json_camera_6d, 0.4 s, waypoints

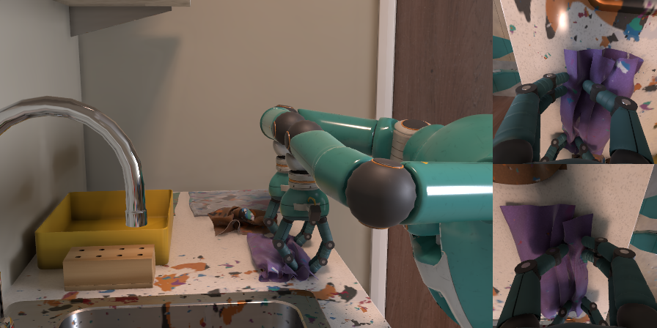R 94 158 1293, 1 98 19, 99 -4 11, 19, tips 0 -18 145, 12 18 146, -12 18 146. L 108 186 1144, 1 98 19, -99 3 -10, 21, tips 0 21 145, 12 -17 146, -12 -19 146. Base. Camera 412, -1 -98 -18
{"right": {"position": [0.094, 0.158, 1.293], "rotation": [-0.118, -0.183, 0.976, 0.993, -0.037, 0.113], "gripper": 0.019, "thumb": [0.000, -0.018, 0.145], "index": [0.012, 0.018, 0.146], "middle": [-0.012, 0.018, 0.146]}, "left": {"position": [0.108, 0.186, 1.144], "rotation": [0.106, 0.184, -0.977, -0.994, 0.027, -0.102], "gripper": 0.021, "thumb": [0.000, 0.021, 0.145], "index": [0.012, -0.017, 0.146], "middle": [-0.012, -0.019, 0.146]}, "base": [0.000, 0.000, 0.000]}

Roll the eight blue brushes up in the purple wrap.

{"right": {"position": [0.088, 0.158, 1.292], "rotation": [-0.118, -0.183, 0.976, 0.993, -0.036, 0.113], "gripper": 0.033, "thumb": [0.000, -0.026, 0.145], "index": [0.012, 0.025, 0.146], "middle": [-0.012, 0.025, 0.146]}, "left": {"position": [0.103, 0.187, 1.144], "rotation": [0.105, 0.184, -0.977, -0.994, 0.027, -0.102], "gripper": 0.036, "thumb": [0.000, 0.028, 0.145], "index": [0.012, -0.025, 0.146], "middle": [-0.012, -0.026, 0.146]}, "base": [0.000, 0.000, 0.000]}
